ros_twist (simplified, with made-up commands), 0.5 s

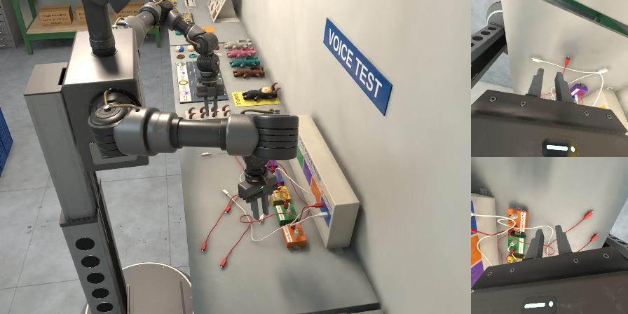R 444 -246 171, 9 -17 -98, -93 -37 -3, 24. L 390 390 152, -2 -34 -94, 100 4 -3, 24. Base. Camera 180 -1137 1086, 16 78 -60, 98 -20 0

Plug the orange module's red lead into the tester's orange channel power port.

right_twist: {linear: {x: -0.189, y: -0.045, z: -0.173}, angular: {x: -0.45, y: 0.08, z: -1.44}}
right_gripper: {position: 0.024}
left_twist: {linear: {x: 0.000, y: 0.000, z: 0.000}, angular: {x: 0.00, y: 0.00, z: 0.00}}
left_gripper: {position: 0.024}
cmd_vel: {linear: {x: 0.000, y: 0.000}, angular: {z: 0.000}}
